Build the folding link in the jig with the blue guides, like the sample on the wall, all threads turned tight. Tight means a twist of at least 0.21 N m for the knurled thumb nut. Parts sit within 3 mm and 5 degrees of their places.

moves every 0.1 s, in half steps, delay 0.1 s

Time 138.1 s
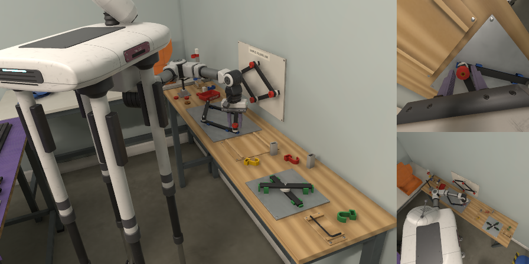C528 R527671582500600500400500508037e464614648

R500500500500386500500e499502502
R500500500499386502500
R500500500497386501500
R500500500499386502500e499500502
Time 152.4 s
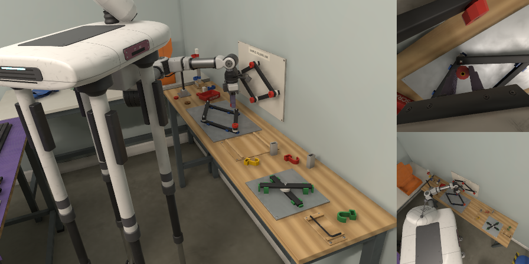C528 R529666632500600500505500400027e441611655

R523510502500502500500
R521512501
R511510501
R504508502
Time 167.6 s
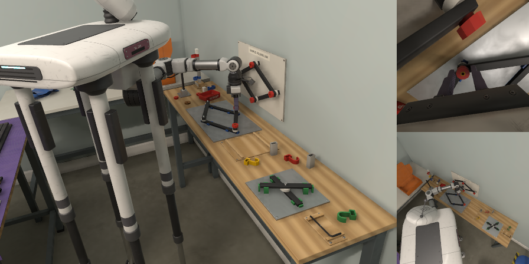C528 R534670632500600500503500400037e445612654

R500500500500496500500
R500500500
R500500500500500500463
hold
hold
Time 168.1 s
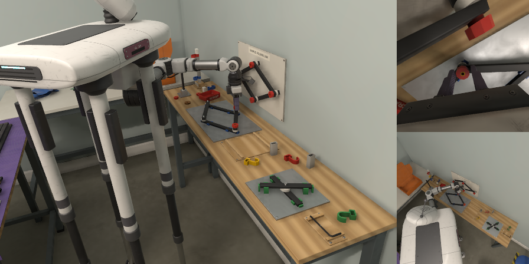C528 R534670632500600500505500400036e445612654

hold
R500500500500508500500
R500500500500546500500
R500500500500586500500
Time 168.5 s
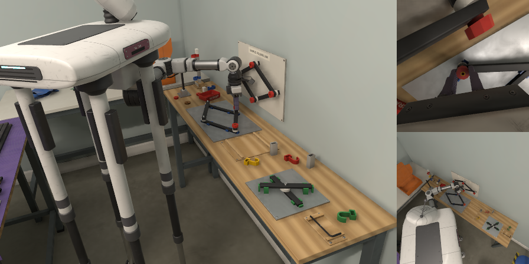C528 R534670632500600500499500400027e445612654

R500500500503608499500
R500500500503612499500
R500500500501612498500e502506501
R500500500501610498500
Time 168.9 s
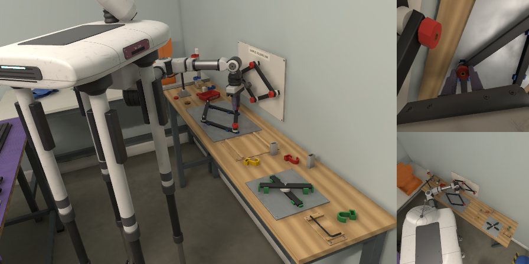C528 R534670632500600500429500430027e445612654

R502502501501610498500
R502502501501612498500
R502502501502612496500
R502502501500612496500
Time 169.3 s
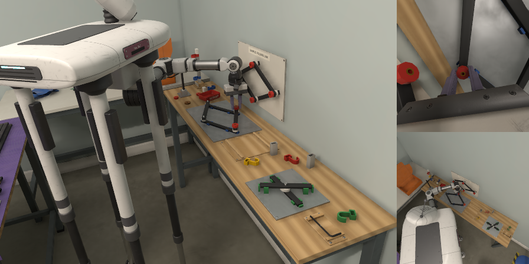C528 R533670632499600500400499504027e446612654

R502502501500612496500
R502502501500612496500
R502502501500612496500
R502502501500610496500e497508501
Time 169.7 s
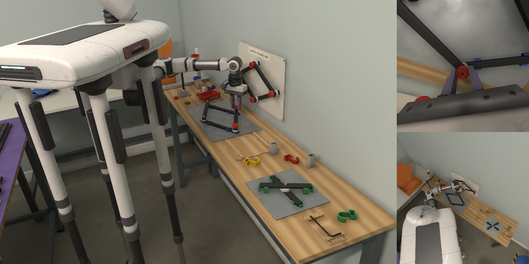C528 R533670632499600500435499576027e446611654

R502502501499610497500
R503502499499604497500
R503502499499566497500
R503502499499526497500
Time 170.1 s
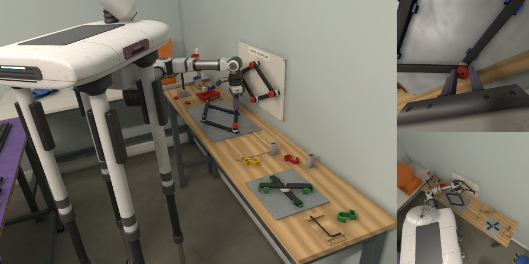C528 R533670632499600500505500600027e446612654

hold
hold
R503502499499496497510
R503502499499486497500
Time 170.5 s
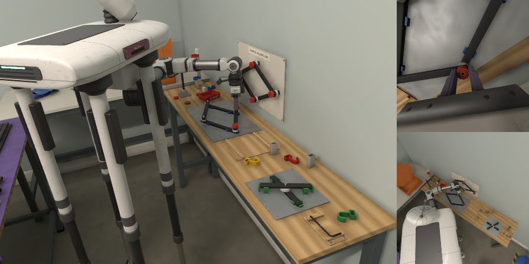C528 R533670632499600500510500600027e446612654

R503500499499448497500
R503500499499410497500
R500500500498392499500e497506501
R500500500497390501500
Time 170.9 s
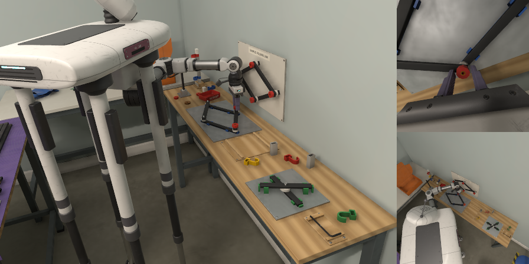C528 R534670632500600500465500594037e445612654

R500500500497390501500
R500500500499390502500
R500500500499390502500e499504502
R500500500500390500500
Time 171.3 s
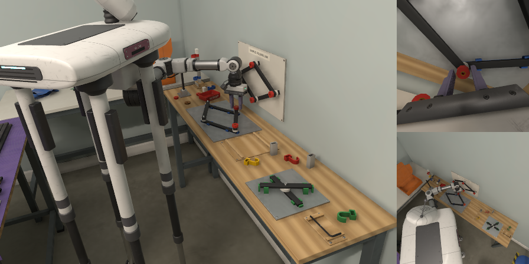C528 R534670632500600500408500539037e445612654

R500500500500390500500
R500500500497390501500
R500500500497390501500e499504502
R500500500499390502500
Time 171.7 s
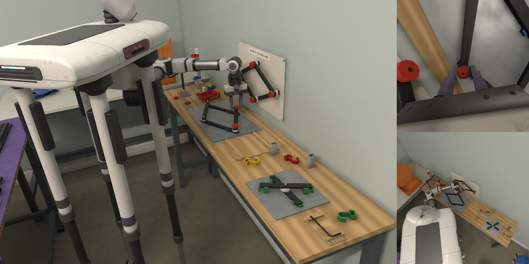C528 R534670632500600500408500460037e445612654

R500500500499390502500
R500500500500390500500
R500500500500390500500e497504501
R500500500497396501500
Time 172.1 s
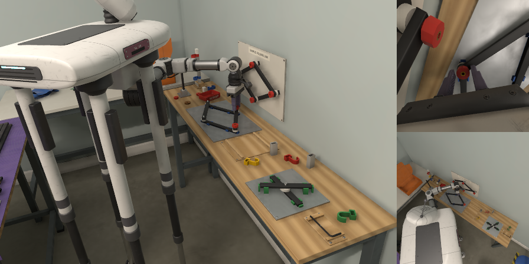C528 R534670632500600501465501406037e445612654

R500500500497434501500
R500500500500476500500
hold
hold
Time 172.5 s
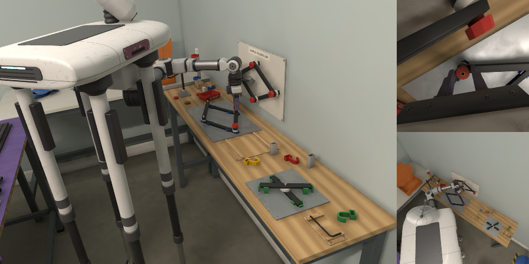C528 R534670632500600500504500400037e445612654

R500500500500500500463
hold
hold
hold
hold
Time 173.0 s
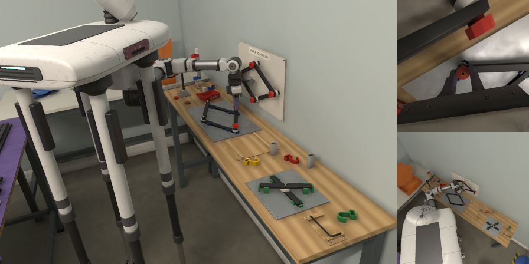C528 R534670632500600500504500400028e445612654

hold
R500500500500508500500
R500500500500546500500
R500500500501586498500
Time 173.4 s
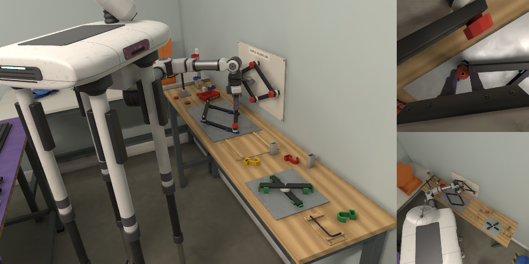C528 R534670632500600500491500400027e445612654

R500500500501606498500
R500500500501610498500
R500500500503612499500
R500500500503612499500
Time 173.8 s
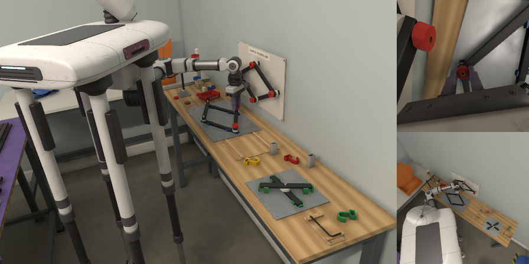C528 R534670632500600500422500437027e445612654

R500500500501612498500
R502500501501612498500
R502500501501612498500
R502502501501612498500
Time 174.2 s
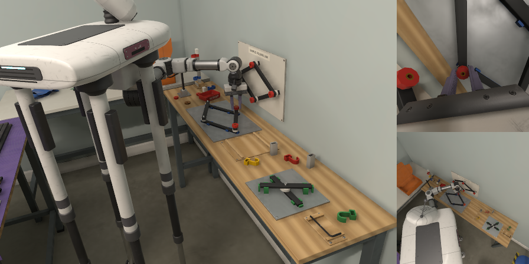C528 R533670632499600500401499514027e446612654

R502502501502612496500
R502502501500610496500e495508502
R502502501500610496500
R502502501500612496500
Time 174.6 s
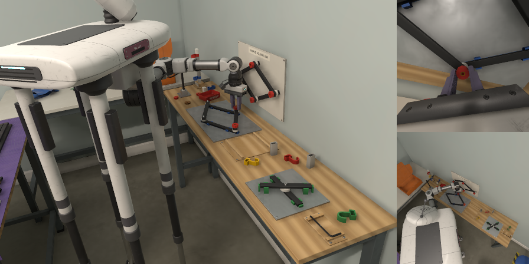C528 R533670632499600500442499582027e446612654

R502502501500612496500
R503502499500604496500
R503502499499566497500
R503500499499526497500
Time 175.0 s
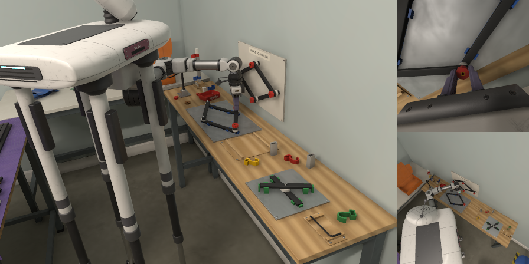C528 R533670632499600500508500600027e446612654

hold
hold
R503500499499496497510
R503500499499486497500
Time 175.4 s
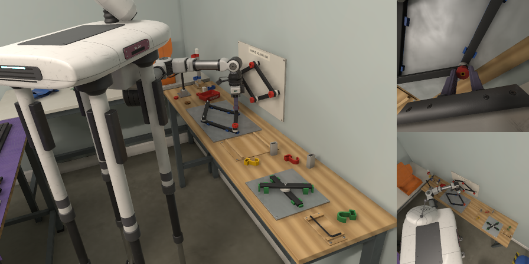C528 R533670632499600500509500600027e446612654

R503500499499448497500
R503500499498410499500e497508501
R500500500498392499500
R500500500498390499500
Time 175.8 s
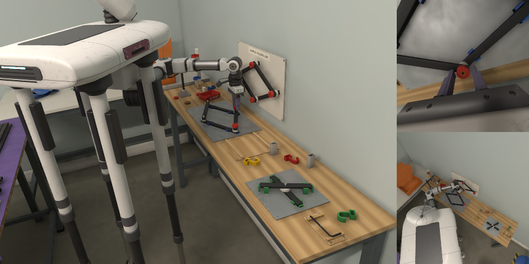C528 R534670632500600500456500590037e445612654

R500500500499390502500
R500500500499390502500e502502501
R500500500497390501500
R500500500497390501500
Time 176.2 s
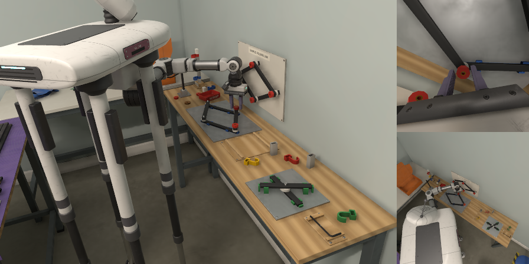C528 R534670632500600500405500530037e445612654

R500500500499390502500
R500500500499390502500e499502502
R500500500500390500500
R500500500500388500500
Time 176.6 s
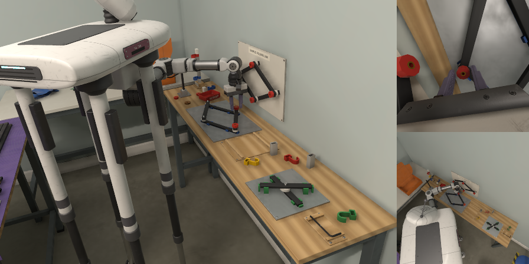C528 R534670632500600500412500452037e445612654

R500500500499388502500
R500500500497390501500e499504502
R500500500498390499500
R500500500500398500500
